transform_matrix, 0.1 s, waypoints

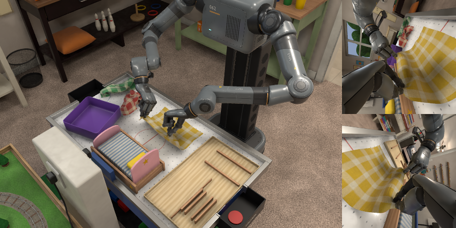R 588 -72 101, 51 1 -86, 6 100 5, 0, tips 13 41 122, 24 49 124, 6 45 64, -14 43 57. L 590 91 103, 54 0 -84, -12 99 -8, 0, tips 14 -41 123, 24 -51 125, 6 -45 63, -14 -43 56. Base. Camera 1203 753 1070, -50 -52 -69, -70 72 -4
right matrix: -0.857 0.063 0.511 0.588 0.078 0.997 0.007 -0.072 -0.509 0.046 -0.860 0.101; gripper: 0.000; thumb: 0.013 0.041 0.122; index: 0.024 0.049 0.124; middle: 0.006 0.045 0.064; ring: -0.014 0.043 0.057
left matrix: -0.837 -0.117 0.535 0.590 -0.141 0.990 -0.003 0.091 -0.529 -0.078 -0.845 0.103; gripper: 0.000; thumb: 0.014 -0.041 0.123; index: 0.024 -0.051 0.125; middle: 0.006 -0.045 0.063; ring: -0.014 -0.043 0.056
base: 0.000 0.000 0.000

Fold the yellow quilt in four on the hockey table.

right matrix: -0.842 0.062 0.536 0.581 0.073 0.997 -0.001 -0.072 -0.535 0.038 -0.844 0.099; gripper: 0.001; thumb: 0.019 0.058 0.116; index: 0.022 0.030 0.115; middle: 0.006 0.045 0.063; ring: -0.013 0.042 0.056
left matrix: -0.822 -0.115 0.558 0.584 -0.141 0.990 -0.004 0.091 -0.552 -0.082 -0.830 0.102; thumb: 0.019 -0.059 0.116; index: 0.022 -0.030 0.116; ring: -0.013 -0.041 0.058
base: 0.000 0.000 0.001
